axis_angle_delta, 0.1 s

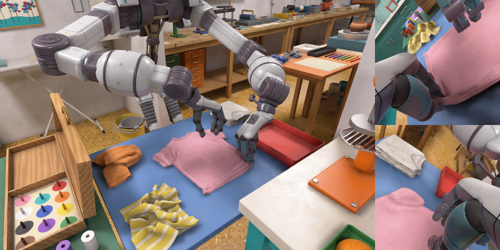R 705 -153 102, 5 0 -100, 12 99 0, 30, tips 21 33 153, 30 84 155, 5 83 154. L 855 -76 36, 21 -1 -98, -3 100 -1, 0, tips 22 -55 151, 30 -71 156, 6 -63 153. Base. Camera 1302 -621 585, -73 46 -51, 55 83 -5

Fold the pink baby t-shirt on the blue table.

right position: -2.2 3.0 -0.5; rotation: 0.10 0.93 -0.36 1.7; gripper: 3.0; thumb: 0.0 0.0 0.0; index: 0.0 0.0 0.0; middle: 0.0 0.0 0.0
left position: 0.0 0.0 0.0; thumb: 0.4 -2.9 -1.5; index: -0.1 2.8 -1.3; middle: 0.0 0.9 -0.5
base: 0.0 0.0 0.0
